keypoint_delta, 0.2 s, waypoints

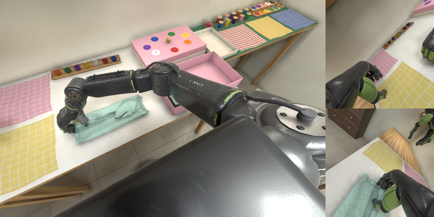R -370 548 215, -1 100 1, -89 0 -45, 39, tips 15 19 124, 21 74 126, 4 74 125, -13 74 122, -28 77 109. L -606 400 126, -2 100 9, 22 9 -97, 35, tips 15 -21 124, 21 -72 126, 4 -72 126, -13 -72 122, -28 -74 110. Base. Head -27 60. Camera 569, 0 87 50, 100 0 0

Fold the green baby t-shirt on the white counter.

R500503500495501497503501501t500500500i500500500m500500500r500500500l500500500 L500500500499500504501501496t500500500i500500500m500500500r500500500l500500500 B500500500
